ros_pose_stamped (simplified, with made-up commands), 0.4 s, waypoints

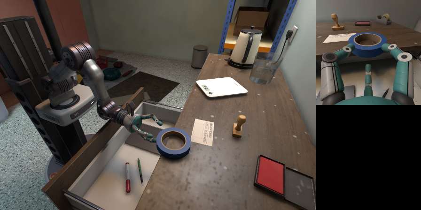R 606 -66 221, 99 -12 -7, -14 -85 -50, 63, tips 0 -38 123, 33 19 123, -33 19 123. Camera 785 -433 654, -33 73 -60, 91 41 -1
pose: {position: {x: 0.6058, y: -0.0657, z: 0.2208}, orientation: {x: -0.692, y: 0.233, z: -0.670, w: 0.138}}
gripper: {position: 0.0630}
thumb: {thumb_x: 0.0000, thumb_y: -0.0383, thumb_z: 0.1229}
index: {index_x: 0.0331, index_y: 0.0191, index_z: 0.1232}
middle: {middle_x: -0.0330, middle_y: 0.0191, middle_z: 0.1227}

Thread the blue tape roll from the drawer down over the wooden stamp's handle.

pose: {position: {x: 0.6262, y: -0.0664, z: 0.2216}, orientation: {x: -0.696, y: 0.233, z: -0.666, w: 0.134}}
gripper: {position: 0.0512}
thumb: {thumb_x: 0.0000, thumb_y: -0.0322, thumb_z: 0.1228}
index: {index_x: 0.0275, index_y: 0.0156, index_z: 0.1229}
middle: {middle_x: -0.0276, middle_y: 0.0157, middle_z: 0.1226}
